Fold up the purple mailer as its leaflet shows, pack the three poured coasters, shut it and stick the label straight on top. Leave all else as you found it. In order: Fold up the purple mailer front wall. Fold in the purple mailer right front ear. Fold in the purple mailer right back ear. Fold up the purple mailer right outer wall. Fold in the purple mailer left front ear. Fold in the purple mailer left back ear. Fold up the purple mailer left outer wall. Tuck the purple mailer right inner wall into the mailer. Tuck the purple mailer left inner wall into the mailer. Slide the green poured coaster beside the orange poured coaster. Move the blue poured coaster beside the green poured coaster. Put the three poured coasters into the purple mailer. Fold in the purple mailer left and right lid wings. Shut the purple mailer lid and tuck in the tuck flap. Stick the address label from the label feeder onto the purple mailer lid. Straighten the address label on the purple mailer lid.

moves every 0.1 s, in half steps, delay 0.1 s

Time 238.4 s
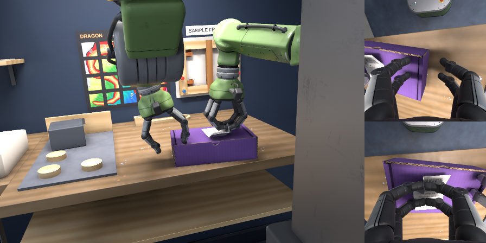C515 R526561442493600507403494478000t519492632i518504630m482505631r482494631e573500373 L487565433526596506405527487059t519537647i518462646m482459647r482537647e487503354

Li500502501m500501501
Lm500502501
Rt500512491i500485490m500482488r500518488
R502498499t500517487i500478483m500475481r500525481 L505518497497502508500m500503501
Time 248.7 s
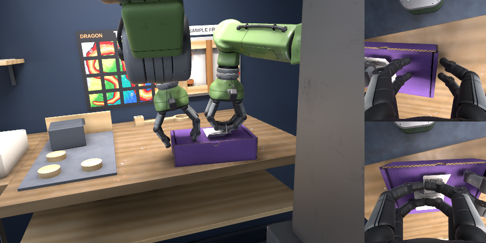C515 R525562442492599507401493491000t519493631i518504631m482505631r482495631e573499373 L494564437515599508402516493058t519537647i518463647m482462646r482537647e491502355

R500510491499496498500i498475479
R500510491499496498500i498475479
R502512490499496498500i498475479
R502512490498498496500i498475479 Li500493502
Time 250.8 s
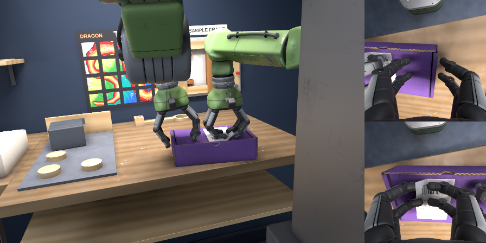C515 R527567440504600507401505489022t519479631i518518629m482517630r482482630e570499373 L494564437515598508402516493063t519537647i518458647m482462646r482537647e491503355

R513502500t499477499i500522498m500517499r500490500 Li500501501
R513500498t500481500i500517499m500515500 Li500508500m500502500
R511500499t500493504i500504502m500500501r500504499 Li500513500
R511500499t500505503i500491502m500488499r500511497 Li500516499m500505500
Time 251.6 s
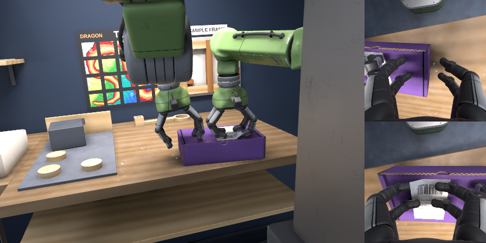C515 R531567440504600507401505489030t518473632i518520626m482514625r482486625e572500373 L495564437516598509402516492068t519537647i518453647m482463646r482537647e491503355

Rt501495499 Li500521498
Rt501496499m500507502 Li500519498
Ri500506503 Li500519498
R500502500i500506503m500502501
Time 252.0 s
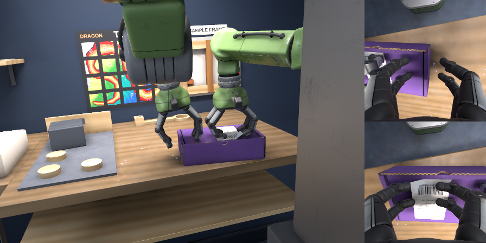C515 R531567440504600507401505489042t519469631i518527629m482529630r482470631e572500373 L495564437516598509402516492060t519537647i518461646m482463647r482537647e491503355

Rt499501500i500506503 Li500518499
Ri500506503 L488516495
R497506499i500506503m500501501 L481518494
Ri500506503 L476518492
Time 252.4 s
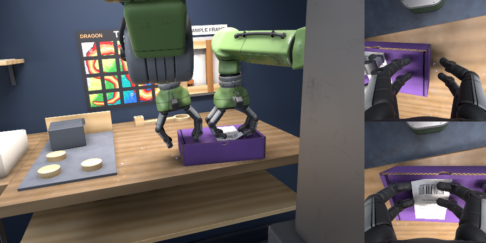C515 R532566441504600507401505489044t518469631i518529630m482530630r482470631e572500373 L495564437516598509402516492059t519537647i518462646m482463647r482537647e491503355

R497508499i500506503 L474520493
Ri500507504 L476520492m500502499
R500508500 L476520492i500519499
R503508501 L479520493
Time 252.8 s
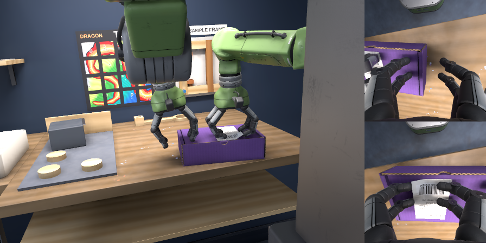C515 R532567441503600508401504489044t518469631i518529630m482530630r482470631e572500373 L492564437516598509402517492061t519537647i518460646m482464647r482537647e490503355

R506508499i500507504 L481520494i500522498
R509508500501500497500i500507504 L483520493i500525497m500498500
R509510500 L486520494i500527497
R509510500i500503504 L488520493i500528496
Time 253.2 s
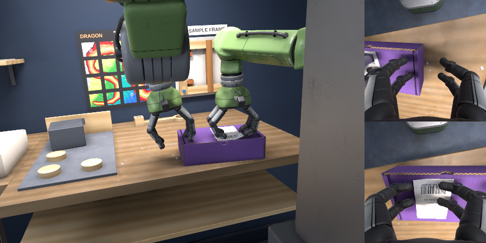C515 R533566441503600508401504489048t518469631i518534630m482531631r482470631e573500372 L489564437516598508402517492065t519537647i518456647m482465646r482537647e489503355

R509510500m500499499 Li500529496
Ri500499503 Li500530496
Ri500497503 Li500530495
Ri500496502 Li500531495
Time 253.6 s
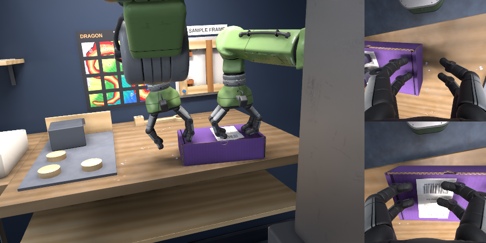C515 R534566441503600508401504489051t518470631i518537631m482531630r482470631e574500372 L489564436516598508402517492063t519537647i518458647m482464646r482537647e489503355

Ri500494502 Li500531495
Ri500493502 Li500529495
R502502499i500492502
R499490498i500492501 Li500528496
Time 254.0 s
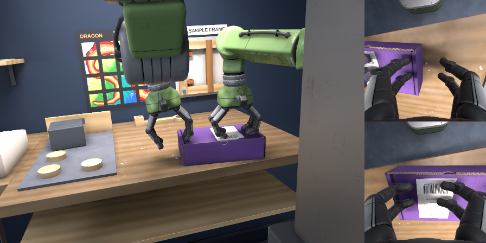C515 R534566441503600507401504489048t518470631i518534631m482530630r482470631e574500372 L489564436516598508402517492057t519537647i518464645m482464646r482537647e489503355

R484488499497500504500
R466490499494502510500i500499499 Li500525497
R469504500495504507500i500502498 Li500524497
R480514501 Li500519498
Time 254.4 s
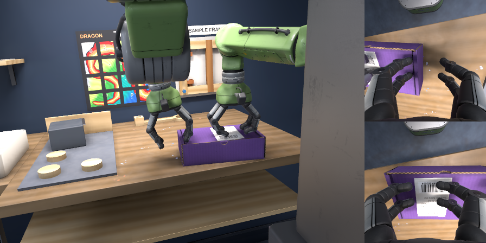C515 R531564440499600505401500490043t518469631i518528632m482530630r482470631e572499373 L489564437516598508402516492048t519537647i518473644m482464646r482537647e489503355

R493518499 Li500512500
R497516499 Li500509501
Li500507502
R498510501 Li500505502
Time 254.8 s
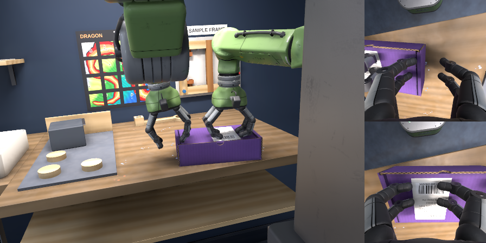C515 R529567440499600504400500491044t518470630i518530630m482530630r482470630e572499374 L489564437515598508402516492046t519537647i518475644m482464646r482537647e489503355

R496508515t501500500 Li500502503
R496508533t501500501i500501501 Li500500503
R495506545r500499501 Li500498503
R496506546m500501501 Li500496504
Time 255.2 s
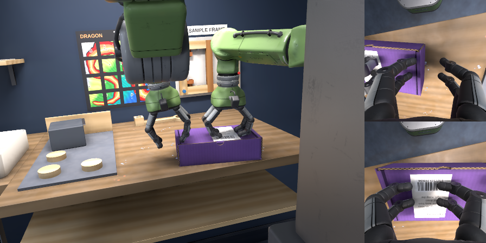C515 R528567444499600504400500490044t519470630i518530630m482530630r482470630e570498379 L488564437515599508402516492047t519537647i518474645m482464646r482537647e489503355

R498506546 Li500494504
R499504543i500502502 Li500492504
R499496530 Li500491504
R501484515m500501501r500498501 L501524493i500489504
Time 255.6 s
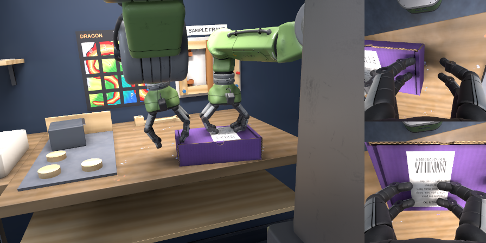C515 R527566453499600504400500491044t519470631i518530630m482530630r482470630e567495386 L488564437515599508402516492049t519537647i518472645m482464646r482537647e489503356

R506462504 Li500488504
R512444496501500502500i500499500r500501500 Li500486504
R509456496i500499499m500499500r500501500 Li500485504
Li500484504
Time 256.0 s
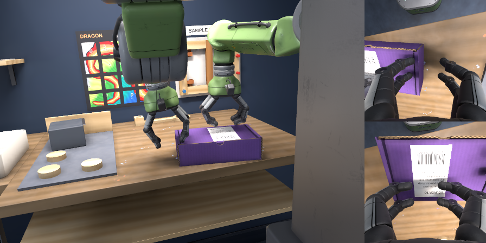C515 R529558454499600505400499491046t519470631i518531632m482531631r482469631e568493384 L487564437515599508402516493051t519537647i518470645m482464646r482537647e489502356

Li500482503
Li500481503
R502498499t499499500i500501500m500501500r500499500 L505522493t500501500i500479503m500499500r500501500
R515468495t499495504i500507506m500507506r500493506 L507500492t500506500i500471502m500493500r500506500
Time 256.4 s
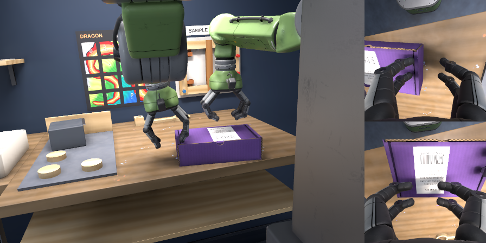C515 R529557454499600504400499491045t519470631i518530631m482530631r482470631e568493384 L487564437515599508401516493052t519537647i518469645m482464646r482537647e489502356

R533434490t500491510i500511513m500512514r500488514 L507472492t500512500i500463500m500488500r500512500
R556432473501500502500t500486514i500512513m500512513r500488513 L503444492t500516500i500467496m500484501r500516500
R574452450502500504500t500484511i500517510m500517510r500483510 L497428486503500505500i500495498
R583470437501502506500t500486506i500513505m500512504e550518431 L495432476501500506500i500508500
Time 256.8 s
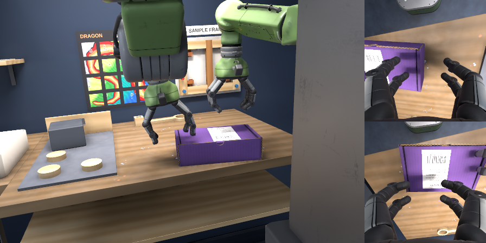C515 R537546450498600505400498491069t518458643i518543643m482543644r482457644e575492376 L488557436513599508401514492102t519550647i518432646m482451647r482550647e490500353

R584474434501502506500 L490436471499500507500i500514502
R584478436500502504500r500497500 L486438471499500507500i500508501
R582480440499502503500 L486442471499502507500i500504500m500499499e501488488
R556486459499500503500t500499500m500501500 L491462482498502505500e501494493
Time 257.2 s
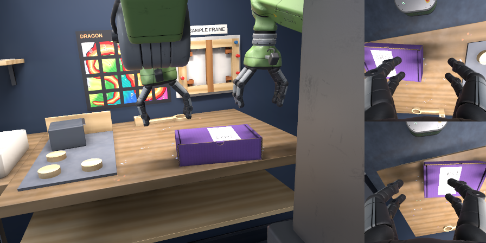C515 R554541437493600507401494492091t518447647i518554647m482553647r482446647e585494360 L485543429508599508401509493094t519554647i518444647m482447647r482554647e490496349

R524496481500500500500 L496484493
hold
hold
hold
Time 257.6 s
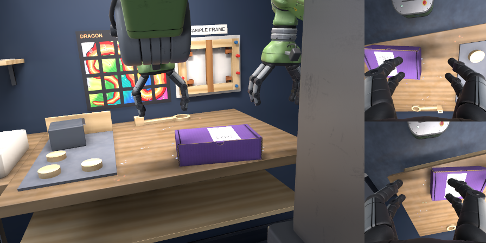C515 R559540434493599507401493492092t518446647i518554647m482554647r482446647e586494358 L484539428507600507400507493092t519554647i518446646m482446646r482554647e490495349

hold
hold
R501498493 L500498496
L500500496
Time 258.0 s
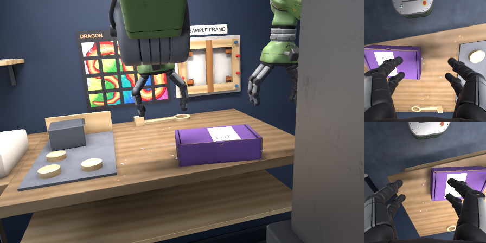C515 R559539434493600507401493492092t518446647i518554647m482554647r482446647e586494357 L484539428507600507400507493092t519554647i518446646m482446646r482554647e490495349

hold
hold
hold
hold
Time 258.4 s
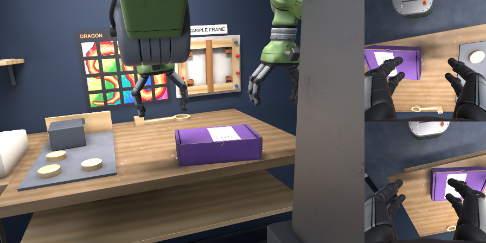C515 R559539433493600507401493492092t518446647i518554647m482554647r482446647e587494357 L484539428507600507400507493092t519554647i518446646m482446646r482554647e490495349

hold
hold
hold
hold
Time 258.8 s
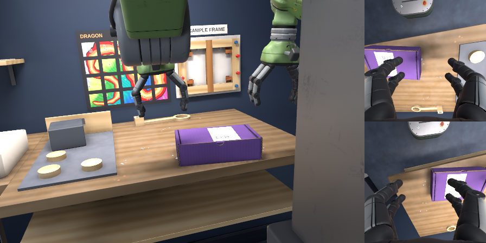C515 R559539433493600507401493492092t518446647i518554647m482554647r482446647e587494357 L484539428507600507400507493092t519554647i518446646m482446646r482554647e490495349

hold
hold
hold
hold
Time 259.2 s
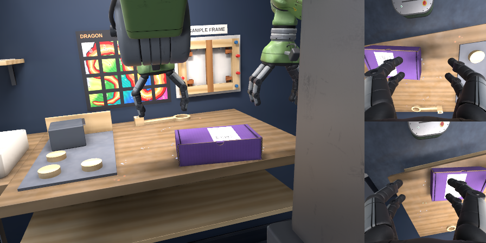C515 R559539433493600507401493492092t518446647i518554647m482554647r482446647e587494357 L484539428507600507400507493092t519554647i518446646m482446646r482554647e490495349

done
